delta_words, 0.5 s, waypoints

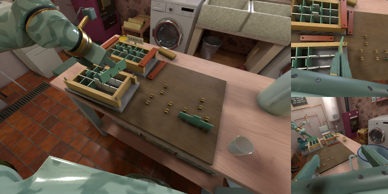R 548 187 149, -65 13 75, 75 0 66, 110. L -125 273 351, 36 81 45, 78 0 -63, 2. Base. Camera 462, 0 81 59, 100 0 0

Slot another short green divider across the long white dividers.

R right 0 L left 63 down 24 away 23 ccw 15 close 2 B500500500
